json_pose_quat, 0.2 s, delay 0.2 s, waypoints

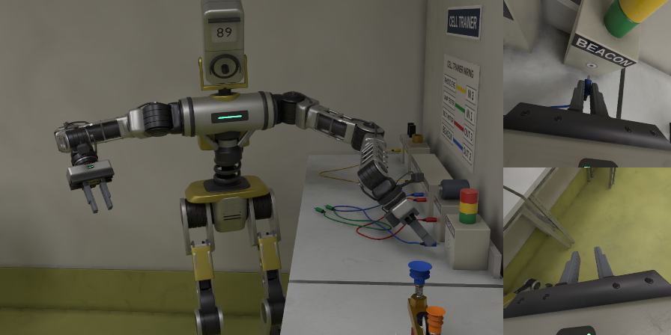R 377 -395 151, 62 25 -74, 38 -93 0, 28. L 641 387 54, 40 52 -75, 91 -33 26, 12. Base. Camera 1726 -266 600, -94 19 -27, 21 98 -5
{"right": {"position": [0.377, -0.395, 0.151], "rotation": [0.070, -0.916, -0.178, -0.352], "gripper": 0.028}, "left": {"position": [0.641, 0.387, 0.054], "rotation": [0.091, -0.742, -0.570, -0.341], "gripper": 0.012}, "base": [0.000, 0.000, 0.000]}

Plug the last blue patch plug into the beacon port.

{"right": {"position": [0.376, -0.396, 0.151], "rotation": [0.069, -0.917, -0.180, -0.350]}, "left": {"position": [0.650, 0.410, 0.053], "rotation": [0.091, -0.739, -0.573, -0.342], "gripper": 0.000}}
